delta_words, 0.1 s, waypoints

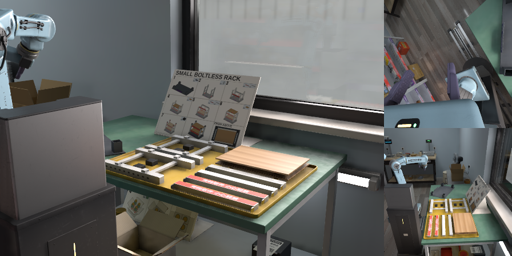R -591 192 1418, -54 81 23, 78 38 49, 72. Base. Camera 492, 0 26 97, 100 0 0

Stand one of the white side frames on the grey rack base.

R right 24 down 8 away 17 tipaway 1 ccw 6 tipright 2 B500500500
